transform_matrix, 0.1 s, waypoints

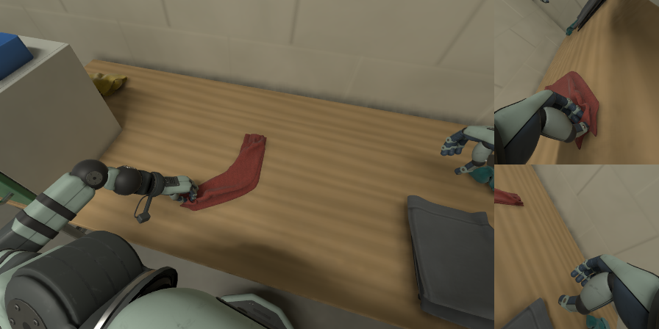R 574 -236 253, -1 0 -100, 90 43 -1, 36, tips 13 15 104, 18 63 106, 3 63 105, -11 64 102. L 333 336 13, 8 -5 -100, -76 64 -9, 8, tips 13 -30 104, 17 -50 105, 3 -51 104, -11 -51 102. Base. Head 26 54. Camera 117 31 652, 52 25 -81, 43 -90 0
right matrix: -0.435 0.901 -0.006 0.574 0.901 0.435 -0.004 -0.236 -0.001 -0.007 -1.000 0.253; gripper: 0.036; thumb: 0.013 0.015 0.104; index: 0.018 0.063 0.106; middle: 0.003 0.063 0.105; ring: -0.011 0.064 0.102
left matrix: -0.639 -0.765 0.078 0.333 -0.769 0.637 -0.055 0.336 -0.008 -0.095 -0.995 0.013; gripper: 0.008; thumb: 0.013 -0.030 0.104; index: 0.017 -0.050 0.105; middle: 0.003 -0.051 0.104; ring: -0.011 -0.051 0.102
base: 0.000 0.000 0.000
head: 0.450 0.951

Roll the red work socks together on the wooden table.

right matrix: -0.439 0.899 -0.003 0.575 0.899 0.439 -0.008 -0.236 -0.006 -0.006 -1.000 0.253; index: 0.018 0.063 0.105; ring: -0.010 0.064 0.102
left matrix: -0.639 -0.766 0.063 0.332 -0.769 0.638 -0.045 0.337 -0.006 -0.078 -0.997 0.010; gripper: 0.000; thumb: 0.014 -0.042 0.100; index: 0.017 -0.044 0.102; middle: 0.003 -0.049 0.104; ring: -0.011 -0.047 0.102
head: 0.437 0.946
